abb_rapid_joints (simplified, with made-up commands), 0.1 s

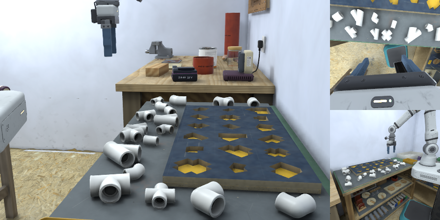R joints -22 6 125 -1 48 30, 418 143 272, 1 0 -100, -14 -99 0, 96. Torso joints 550. Base. Camera 404 -880 349, 16 96 -24, 99 -16 -1
MoveAbsJ [-22.1,6.2,125.4,-0.6,47.8,30.3], v10, fine, tool0;
g_MoveTo 95.8;
Set_torso [549.6];
Set_base [0.0,0.0,0.0];

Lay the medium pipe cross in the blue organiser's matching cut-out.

MoveAbsJ [-21.1,12.2,127.6,-3.4,38.0,48.1], v300, fine, tool0;
g_MoveTo 80.0;
Set_base [0.1,0.0,0.0];
